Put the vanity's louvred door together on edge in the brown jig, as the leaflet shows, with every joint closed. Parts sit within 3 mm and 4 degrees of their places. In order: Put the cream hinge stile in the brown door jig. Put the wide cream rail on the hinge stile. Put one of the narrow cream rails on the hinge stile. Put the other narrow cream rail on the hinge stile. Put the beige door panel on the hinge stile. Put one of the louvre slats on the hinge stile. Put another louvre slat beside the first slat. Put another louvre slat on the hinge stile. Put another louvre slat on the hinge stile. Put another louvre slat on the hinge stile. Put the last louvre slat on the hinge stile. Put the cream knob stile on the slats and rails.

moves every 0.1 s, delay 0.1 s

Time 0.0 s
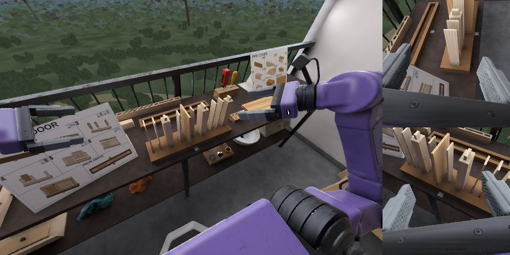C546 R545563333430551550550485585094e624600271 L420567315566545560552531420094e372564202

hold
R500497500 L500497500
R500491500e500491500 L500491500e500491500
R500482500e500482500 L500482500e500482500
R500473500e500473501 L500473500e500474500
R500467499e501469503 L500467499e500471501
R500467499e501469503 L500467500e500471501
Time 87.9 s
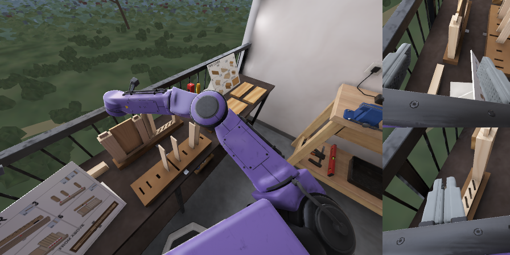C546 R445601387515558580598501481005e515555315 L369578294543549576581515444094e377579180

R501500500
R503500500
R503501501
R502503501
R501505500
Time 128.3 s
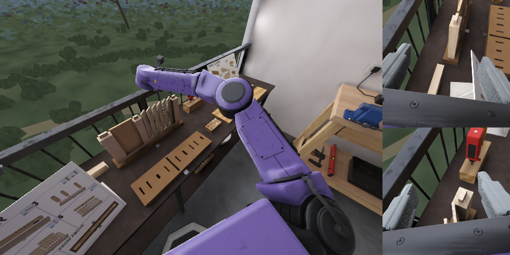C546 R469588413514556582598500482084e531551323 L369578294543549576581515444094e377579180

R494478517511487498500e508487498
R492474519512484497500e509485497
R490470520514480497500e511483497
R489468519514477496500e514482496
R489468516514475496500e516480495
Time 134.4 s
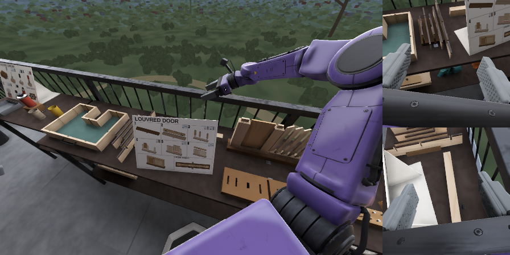C546 R519589390421557524529500596084e577521303 L369578294543549576581515444094e377579180

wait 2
R496511501500500500497
R492524502
R486539503500500500494
R483550504500500500489
R481555505
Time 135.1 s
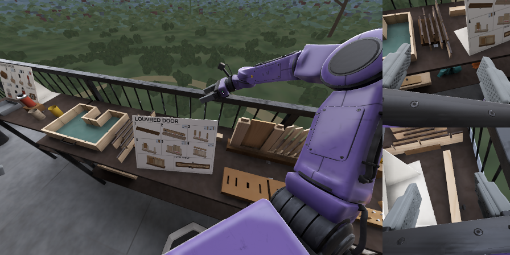C546 R517595391421557524529500596076e577523306 L369578294543549576581515444094e377579181

R481558505500500500495
R480558505
R480558504500500500494
R480558504e488535526
R480558505500501500495
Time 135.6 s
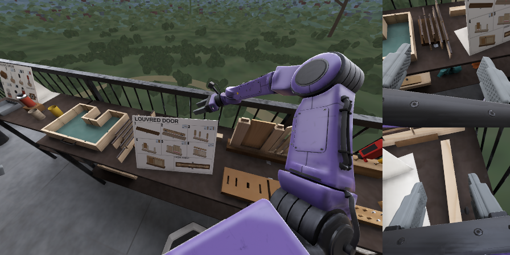C546 R507621392421557523528500596059e574539320 L369578294543549576581515444094e377579180

R480558504
R480556504501500500497
R484548504501500500500
R488536503
R493521502
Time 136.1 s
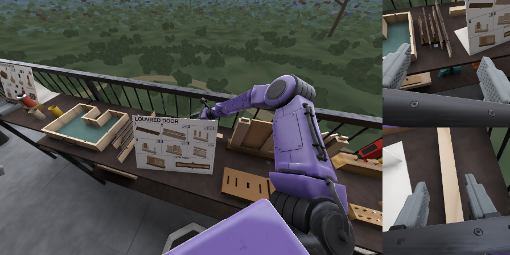C546 R500643394421557523528500596051e568554328 L369578294543549576582515444094e377579180

R496510501
hold
hold
hold
R497512501
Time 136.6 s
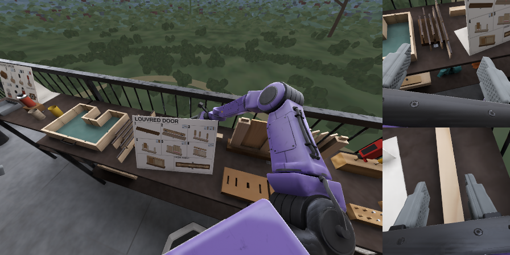C546 R498647395421557524528500596051e568556329 L369578294543549576581515444094e377579180

R493524503
R491535504
R490536504
R494527503
hold
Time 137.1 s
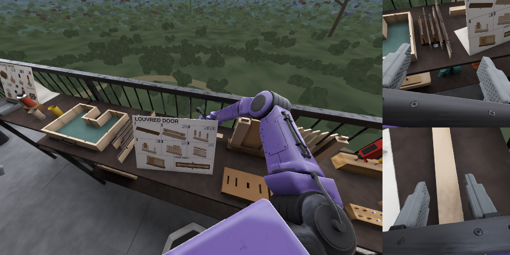C546 R495658396421557523528500596051e564565330 L369578294543549576581515444094e378579180

hold
hold
R500500500
R500500500499500500460
R500500500499500500460
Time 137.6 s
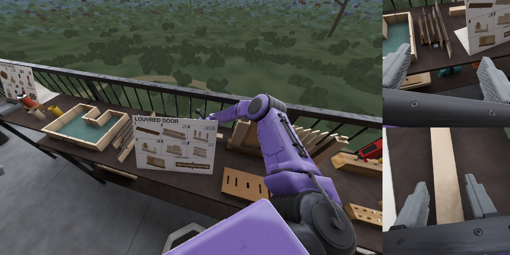C546 R495660396421557524528500596051e563568331 L369578294543549576581515444094e377579180

R500500500500500500460
hold
R500500500500500500460
R500500500500500500490
R500499500500500500490
R500491500500500500490
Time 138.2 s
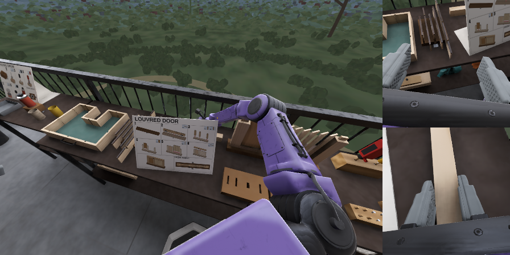C546 R495660396421557523528500596034e563568331 L369578294543549576581515444094e377579180

R501480500
R503463500
R506450498e509460491
R508440497e510453487
R510437496e510451483
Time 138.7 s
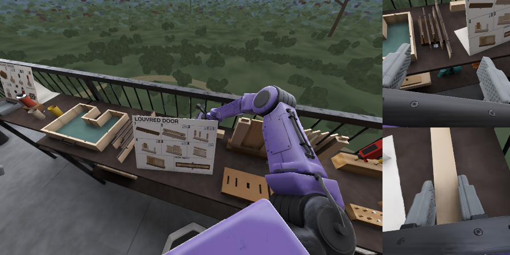C546 R496646396422558523529500596034e566556328 L369578294543549576581515444094e377579180

R510436496e509453481
R509436497
R507436498
R505436498
R504436498
